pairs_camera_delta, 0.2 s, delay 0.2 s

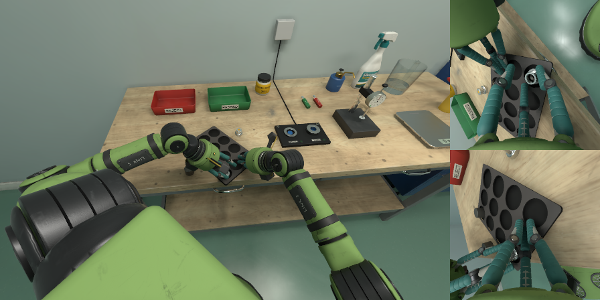R 61 35 688, -43 1 90, 90 3 43, 8. L 6 63 638, 58 41 70, -18 91 -38, 42. Camera 1467, 0 -65 -76

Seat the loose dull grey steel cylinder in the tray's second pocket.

R: position x=+0 y=+5 z=+5 rotation rx=-0.9 ry=+0.4 rz=+0.6 grip=-4 | L: position x=-52 y=-27 z=-26 rotation rx=-0.4 ry=-5.4 rz=-4.7
